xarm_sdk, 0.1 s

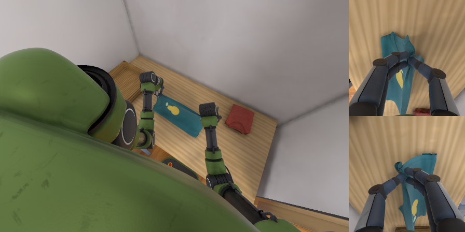R 489 56 129, 0 0 -100, -100 1 0, 0, tips 0 -10 145, 12 3 146, -12 3 146. L 491 435 128, -1 0 -100, 100 -1 -1, 0, tips 0 11 145, 12 -4 146, -12 -4 146. Base. Camera 86 37 857, 38 25 -89, 55 -84 0
right.set_servo_cartesian([488.7, 56.2, 128.9, -180.0, 0.0, -90.3])
right.set_gripper_position(0)
right.move_thumb(0.0, -10.1, 144.8)
right.move_index(11.5, 3.0, 146.2)
right.move_middle(-11.5, 3.1, 146.4)
left.set_servo_cartesian([490.9, 435.5, 127.6, -179.7, 0.1, 89.5])
left.set_gripper_position(0)
left.move_thumb(0.0, 11.2, 144.8)
left.move_index(11.5, -4.1, 146.2)
left.move_middle(-11.5, -3.9, 146.0)
base.move(0.0, 0.0, 0.0)

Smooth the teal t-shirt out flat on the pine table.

right.set_servo_cartesian([470.7, 56.7, 145.2, -180.2, -0.1, -90.3])
right.move_thumb(0.0, 12.5, 132.7)
right.move_index(11.5, -14.1, 136.9)
right.move_middle(-11.5, -15.0, 137.0)
left.set_servo_cartesian([473.4, 435.2, 144.6, -179.5, 0.1, 89.6])
left.move_thumb(0.0, -11.6, 132.9)
left.move_index(11.5, 14.5, 136.7)
left.move_middle(-11.5, 12.6, 137.4)
base.move(0.1, 0.0, 0.0)
